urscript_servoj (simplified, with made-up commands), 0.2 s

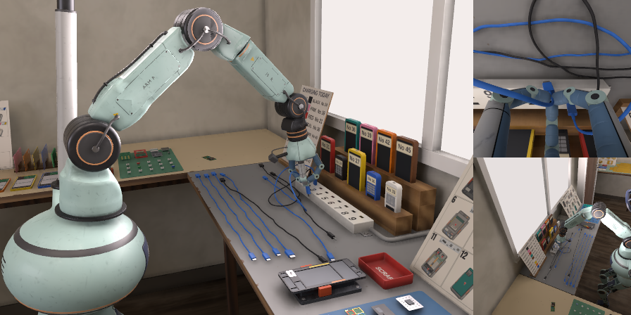R joints -4 36 92 -4 33 -48, 580 29 53, 20 -2 -98, 57 82 10, 2, tips 0 -11 132, 5 4 134, -8 5 131. Torso joints 277. Base. Camera -63 -1049 515, 34 89 -29, 93 -37 -4
servoj([-0.0637, 0.6259, 1.6006, -0.0772, 0.5804, -0.8340])
rq_move(251)
set_thumb([0.000, -0.011, 0.132])
set_index([0.005, 0.004, 0.134])
set_middle([-0.008, 0.005, 0.131])
set_torso([0.277])
set_base([0.000, 0.000, 0.0000])

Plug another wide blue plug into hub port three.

servoj([-0.0705, 0.5949, 1.6867, -0.1501, 0.4184, -0.7602])
rq_move(255)
set_thumb([0.000, -0.008, 0.130])
set_index([0.000, 0.000, 0.130])
set_middle([-0.007, 0.004, 0.131])
